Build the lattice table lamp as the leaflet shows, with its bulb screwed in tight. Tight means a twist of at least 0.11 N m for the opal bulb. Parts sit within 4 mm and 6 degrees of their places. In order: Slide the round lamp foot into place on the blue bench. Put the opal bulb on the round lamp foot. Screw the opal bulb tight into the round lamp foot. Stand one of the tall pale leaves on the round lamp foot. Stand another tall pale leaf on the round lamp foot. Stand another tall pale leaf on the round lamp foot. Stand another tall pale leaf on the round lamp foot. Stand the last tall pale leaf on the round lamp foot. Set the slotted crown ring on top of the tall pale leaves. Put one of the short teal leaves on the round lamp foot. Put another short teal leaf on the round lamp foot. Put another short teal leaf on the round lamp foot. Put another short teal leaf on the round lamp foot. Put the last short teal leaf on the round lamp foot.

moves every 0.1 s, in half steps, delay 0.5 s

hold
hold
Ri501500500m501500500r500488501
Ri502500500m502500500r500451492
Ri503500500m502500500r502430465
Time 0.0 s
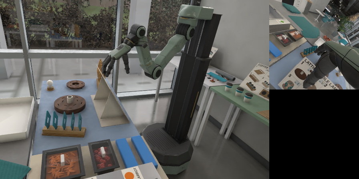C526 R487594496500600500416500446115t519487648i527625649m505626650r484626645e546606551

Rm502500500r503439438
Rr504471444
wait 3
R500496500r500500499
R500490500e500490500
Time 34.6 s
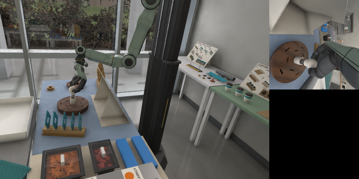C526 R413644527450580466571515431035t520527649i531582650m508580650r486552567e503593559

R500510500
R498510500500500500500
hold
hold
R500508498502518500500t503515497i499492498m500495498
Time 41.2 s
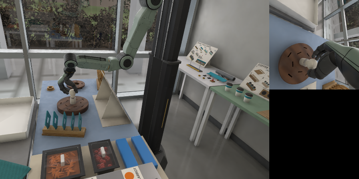C526 R410648526536589527408530525050t519521649i530590650m508591649r486549580e496591544

R500500498490430483500
R504500497494428485500
R505500495496426486500
R506500497499422492500
R508500499499418496500
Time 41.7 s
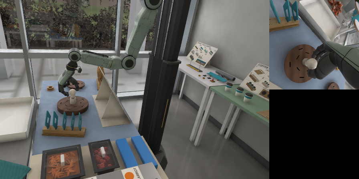C526 R411648526528591531422541452050t519521649i530590650m508591649r486549580e497592550

R508500499500418498500
R508498501500418500500
R508500501500418500500
R508500503500420498500
R506500503500420498500
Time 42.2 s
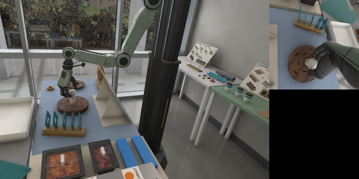C526 R411648526510590543479544413050t519521649i530590650m508591649r486549580e490589549

R507500505500422500500
R507500507500424500500
R505500507502424500500
R503500506502428500500
R501500506502434498500
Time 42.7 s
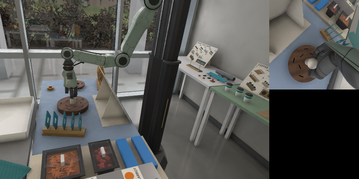C526 R412648526477590537548544424050t519521649i530590650m508591649r486549580e489589547

R501500504500454498500
R498500502500480500500
hold
hold
Rt500502500i500499500m500499500
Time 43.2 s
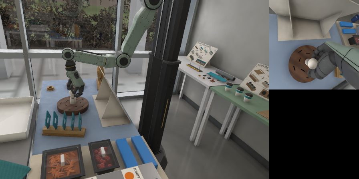C526 R413648526458590512586544475050t519521649i530590650m508591649r486549580e491589547

Rt500505500i500496500m500496500
Rt500505500
Rt500505500i500496500m501496500
Rt500504500i500496500m501496500
Rt500504500i500496500m500496500
Rt500504500i500501500m500501500
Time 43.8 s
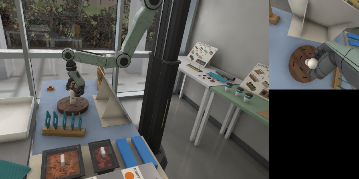C526 R412648526457590506589544488049t519522649i530590650m508591649r486549580e491589547

Rt500502500i500499500m500499500
Rt500507498i500496499m500496499r500500498
Rt501512497i499492499m500492498r500500496
Rt501514496i499491498m500492497
Rt501514497m500492498r500500496
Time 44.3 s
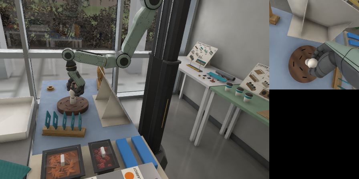C526 R413648526457590506589544488038t520528649i531585650m508586650r486549580e491589547

R500500498500504500500r500500497
R499500496500526500500r500500497
R499500494500552502500r500501497
R497500492500566502500
R495500493500574500500r500501497
R493500493498576500500
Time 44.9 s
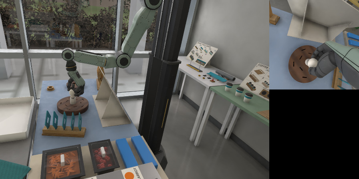C526 R412648526457590506589543487036t520530648i531584650m508585650r486549575e491589547

R493500495498578500500r500501497
R493500495500578502500
R491500495500580502500
R490500497500582502500t500514497r500501498
R490500497500582500500
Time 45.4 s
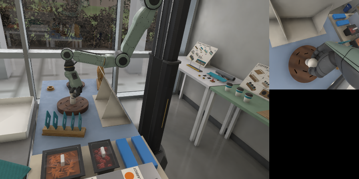C526 R412648526467590529569544442036t520530648i531584650m509585650r486550571e489589547

R490500499500580502500
R490500501500580502500
R490500501500580502500
R490500503500578502500
R491500505500578502500
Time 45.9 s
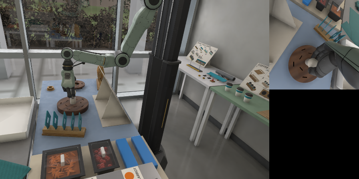C526 R412648526497590544509544411036t521530649i531584650m509585650r486551568e489589548

R491500505500578502500
R493500507500578502500
R493498507502578500500
R493500509502576500500
R495500509502576502500t499516496
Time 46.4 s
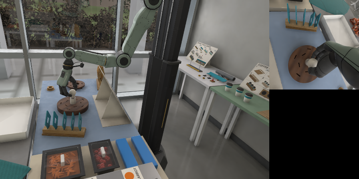C526 R411648526528590534444544430036t521529649i531584650m509584650r486552567e491590550

R497498508502576502500
R499498508500576500500
R499500510500576500500
R501500510502576500500
R503498510502578500500
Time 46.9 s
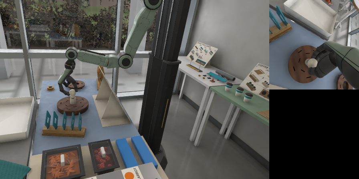C526 R411648526544590502410544495036t520528649i531583649m508583649r486552567e496591551

R503500508502576498500
R505500507502576498500
R507498507502576500500
R507498505500576500500t503516496i499495499
R507500505500574498500
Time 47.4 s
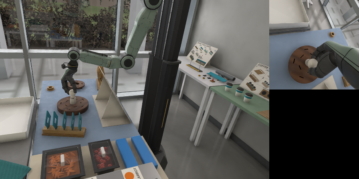C526 R411648527533590471431544557036t518528649i531583649m508584649r486552567e499592551

R506500503500574498500
R508498501500574498500
R508498501500574498500
R506500499500572498500
R506500497500566498500t504516497
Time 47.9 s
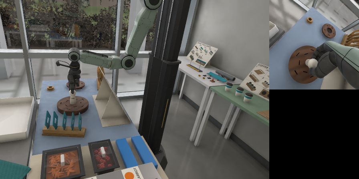C526 R411649527508590457480544588036t518529648i531583649m508584650r486552567e499592550

R504498497500550498500
R502500500500524498500
hold
hold
Rt503512497i499495499m500494498
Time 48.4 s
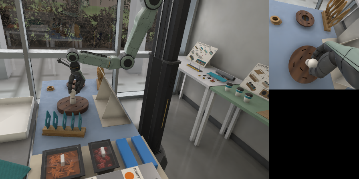C526 R412649527476590463547544577036t518529648i531583649m508585650r486552567e496591548

Rt501505499i500498499m500498499
Rt500499500i500501500m500501500
hold
Rt500499500i500501500m500501500
Ri500501500m500501500
Rt500498500i500503500m500503500
Rt501493500i500506500m500506500r500499503
Ri500505500r500497507
